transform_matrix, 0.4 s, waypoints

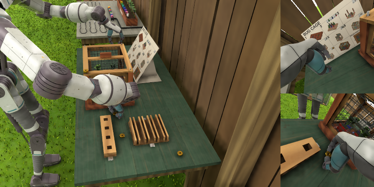R 561 -267 2, 0 1 -100, -49 87 1, 11, tips 24 35 133, 27 78 135, 9 54 84. L 641 374 176, 1 0 -100, -100 0 -1, 34, tips 21 -31 153, 34 -85 155, 9 -85 155. Base. Camera 456 -1369 939, 18 80 -58, 98 -20 3
right matrix: -0.870 -0.493 -0.004 0.561 -0.493 0.870 0.006 -0.267 0.000 0.008 -1.000 0.002; gripper: 0.011; thumb: 0.024 0.035 0.133; index: 0.027 0.078 0.135; middle: 0.009 0.054 0.084
left matrix: -0.002 -1.000 0.009 0.641 -1.000 0.002 -0.002 0.374 0.002 -0.009 -1.000 0.176; gripper: 0.034; thumb: 0.021 -0.031 0.153; index: 0.034 -0.085 0.155; middle: 0.009 -0.085 0.155
base: 0.000 0.000 0.000

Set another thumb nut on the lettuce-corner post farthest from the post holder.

right matrix: -0.870 -0.493 -0.004 0.561 -0.493 0.870 0.006 -0.265 0.000 0.007 -1.000 0.038; gripper: 0.007; thumb: 0.024 0.036 0.132; index: 0.027 0.074 0.134; middle: 0.009 0.055 0.082
left thumb: 0.022 -0.031 0.153
